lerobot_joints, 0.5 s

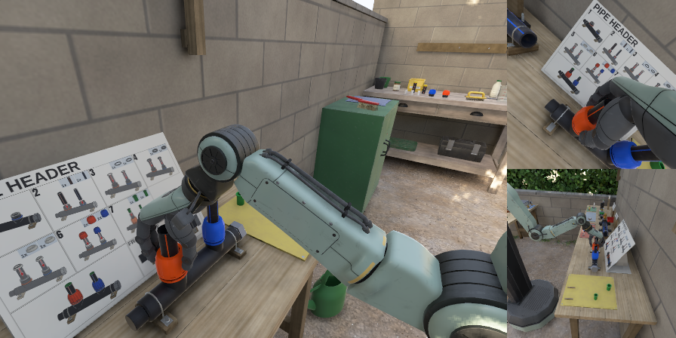R joints -16 19 97 2 -80 -3, 662 194 106, 0 0 -100, 94 33 0, 51, tips 19 20 149, 31 90 150, 8 89 150, -13 50 69. Torso joints 730. Base. Camera 287 359 475, 63 -65 -43, -71 -70 2
{"j1.pos": -15.9, "j2.pos": 19.2, "j3.pos": 97.4, "j4.pos": 2.3, "j5.pos": -79.8, "j6.pos": -2.9, "grip.pos": 44, "thumb_x.pos": 18.6, "thumb_y.pos": 19.8, "thumb_z.pos": 148.6, "index_x.pos": 31.5, "index_y.pos": 89.8, "index_z.pos": 149.7, "middle_x.pos": 7.8, "middle_y.pos": 89.3, "middle_z.pos": 149.7, "ring_x.pos": -13.4, "ring_y.pos": 49.9, "ring_z.pos": 69.3, "t1.pos": 730.3, "forward.pos": 0.0, "left.pos": 0.0, "turn_left.pos": 0.0}

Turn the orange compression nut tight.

{"j1.pos": -25.6, "j2.pos": 21.6, "j3.pos": 93.5, "j4.pos": -26.2, "j5.pos": -88.1, "j6.pos": 41.8, "grip.pos": 31, "thumb_x.pos": 21.0, "thumb_y.pos": 44.5, "thumb_z.pos": 144.3, "index_x.pos": 30.1, "index_y.pos": 77.2, "index_z.pos": 147.5, "middle_x.pos": 8.1, "middle_y.pos": 78.2, "middle_z.pos": 147.1, "ring_x.pos": -13.4, "ring_y.pos": 50.9, "ring_z.pos": 67.3, "t1.pos": 730.4, "forward.pos": -0.1, "left.pos": 0.0, "turn_left.pos": 0.0}
